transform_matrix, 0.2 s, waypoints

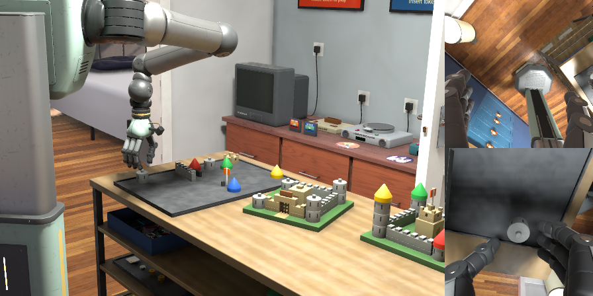R 404 -189 77, 0 0 -100, -88 47 0, 52, tips 0 -36 145, 23 34 146, 0 34 147, -23 34 147. L 500 254 423, 0 0 -100, 0 -100 0, 126, tips 0 76 145, 23 -74 147, 0 -74 147, -23 -74 147. Base. Camera -1348 -641 613, 96 10 -26, 11 -99 1
right matrix: -0.473 -0.881 -0.003 0.404 -0.881 0.473 0.003 -0.189 -0.001 0.004 -1.000 0.077; gripper: 0.052; thumb: 0.000 -0.036 0.145; index: 0.023 0.034 0.146; middle: 0.000 0.034 0.147; ring: -0.023 0.034 0.147
left matrix: 1.000 0.001 -0.002 0.500 0.001 -1.000 0.000 0.254 -0.002 0.000 -1.000 0.423; gripper: 0.126; thumb: 0.000 0.076 0.145; index: 0.023 -0.074 0.147; middle: 0.000 -0.074 0.147; ring: -0.023 -0.074 0.147
base: 0.000 0.000 0.000

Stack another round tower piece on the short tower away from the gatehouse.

right matrix: -0.473 -0.881 -0.004 0.405 -0.881 0.473 0.007 -0.187 -0.004 0.006 -1.000 0.063; thumb: 0.000 -0.035 0.145; index: 0.023 0.033 0.146; middle: 0.000 0.033 0.146; ring: -0.023 0.034 0.146
left matrix: 1.000 0.001 -0.001 0.500 0.001 -1.000 0.000 0.254 -0.001 0.000 -1.000 0.423
